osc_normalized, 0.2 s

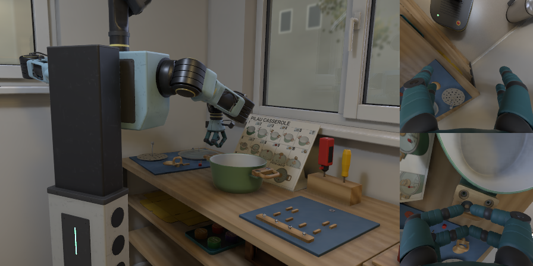R 556 -129 135, -2 -1 -100, -99 13 2, 8, tips 19 -11 109, 19 13 109, -19 10 106, -19 -2 105. L 350 288 288, -1 0 -100, -30 95 0, 112, tips 19 66 131, 19 -66 131, -19 -66 131, -19 66 131. Base. Camera -799 -678 446, 89 42 -16, 42 -91 1

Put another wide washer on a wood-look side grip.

[0.003, 0.010, -0.042, 0.001, 0.001, 0.009, 1.00, 0.000, 0.000, 0.000, 0.000, 0.000, 0.000, 0.000, 0.000, 0.000, 0.000, 0.000, 0.000, 0.000, 0.000, 0.000, 0.000, 0.000, 0.000, -1.00, 0.000, 0.000, 0.000, 0.000, 0.000, 0.000, 0.000, 0.000, 0.000, 0.000, 0.000, 0.000, 0.000, 0.000, 0.000]
